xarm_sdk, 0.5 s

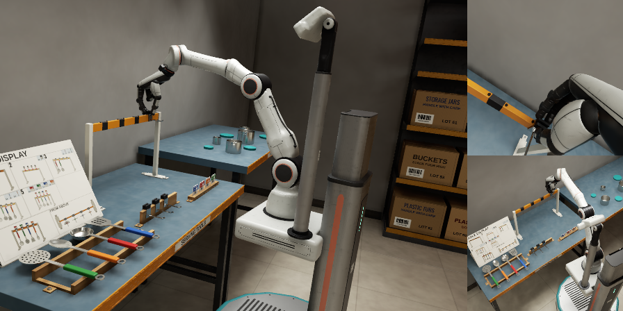R 775 1 338, -2 -3 -100, 99 13 -3, 15, tips 21 47 176, 34 83 178, 9 84 178, -14 61 80, -31 59 72. Base. Camera -424 1429 595, 45 -86 -23, -87 -48 10
arm.set_servo_cartesian([775.2, 1.4, 337.9, -178.4, 1.5, 97.5])
arm.set_gripper_position(96)
arm.move_thumb(21.2, 47.0, 176.1)
arm.move_index(34.1, 83.2, 178.0)
arm.move_middle(8.7, 84.0, 177.8)
arm.move_ring(-14.3, 60.9, 79.6)
arm.move_little(-31.1, 59.1, 72.3)
base.move(0.0, 0.0, 0.0)

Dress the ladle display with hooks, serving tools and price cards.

arm.set_servo_cartesian([770.4, 0.5, 362.6, -178.5, 1.6, 97.5])
arm.set_gripper_position(226)
arm.move_thumb(21.1, 38.0, 176.1)
arm.move_index(34.1, 95.6, 178.0)
arm.move_middle(8.7, 95.3, 177.8)
arm.move_ring(-14.2, 57.5, 90.9)
arm.move_little(-30.3, 56.6, 78.8)
